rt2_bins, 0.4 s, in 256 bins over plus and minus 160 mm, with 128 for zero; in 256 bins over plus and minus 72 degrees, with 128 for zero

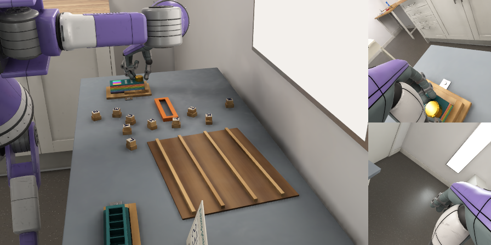R 355 -9 281, 0 0 -100, 100 0 0, 96, tips 15 -12 123, 21 106 124, 4 106 125, -13 107 122. L -270 468 56, 0 0 -100, 50 87 0, 32, tips 15 -23 125, 24 -70 125, 7 -70 126, -10 -40 66. Base. Camera 1095 374 532, -89 16 -43, 19 98 -3

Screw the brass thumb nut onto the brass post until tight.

0 128 128 128 128 128 128 0 128 128 128 128 128 128 128 128 128 128 128 128 128 129 127 128 128 129 183 128 124 128 128 130 128 128 131 128 128 128 128 128 128 128
